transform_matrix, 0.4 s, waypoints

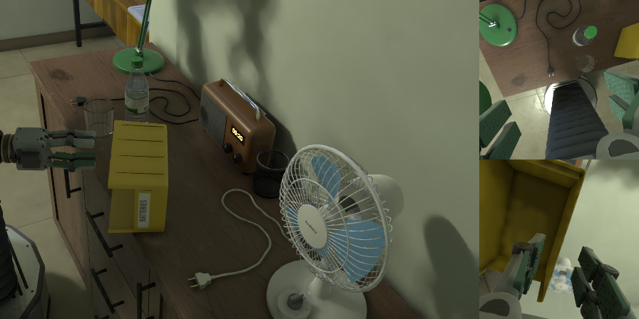R 364 -369 147, 90 -43 0, 1 1 100, 47. L 508 -24 423, 0 0 -100, 0 -100 0, 112. Camera 75 -1289 904, 48 62 -62, 84 -53 12
right matrix: 0.428 0.007 0.904 0.364 0.904 0.007 -0.428 -0.369 -0.009 1.000 -0.003 0.147; gripper: 0.047
left matrix: 1.000 0.001 -0.002 0.508 0.001 -1.000 0.002 -0.024 -0.002 -0.002 -1.000 0.423; gripper: 0.112

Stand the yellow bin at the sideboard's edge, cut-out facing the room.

right matrix: 0.428 -0.001 0.904 0.426 0.904 0.007 -0.428 -0.399 -0.006 1.000 0.004 0.150
left matrix: 1.000 0.001 -0.001 0.508 0.001 -1.000 0.001 -0.024 -0.001 -0.001 -1.000 0.423
